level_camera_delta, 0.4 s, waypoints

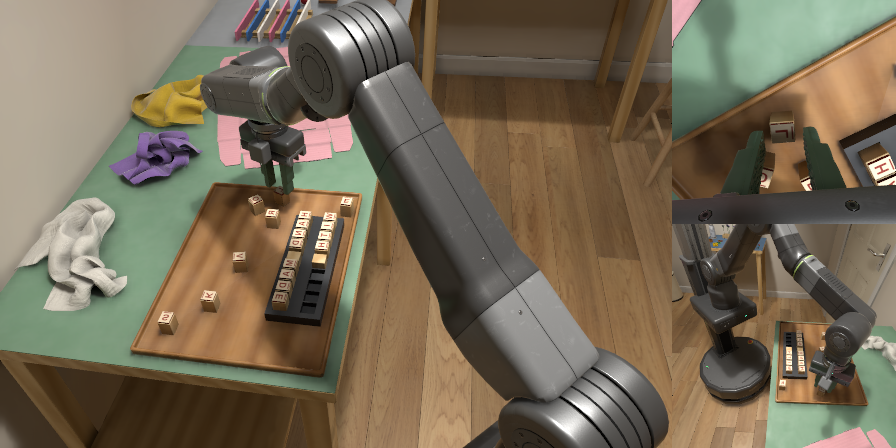R -142 697 849, 1 100 0, 83 -1 -56, 32. Base. Camera 1552, -4 69 72, 100 5 0

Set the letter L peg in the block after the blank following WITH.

R500503501500500501500
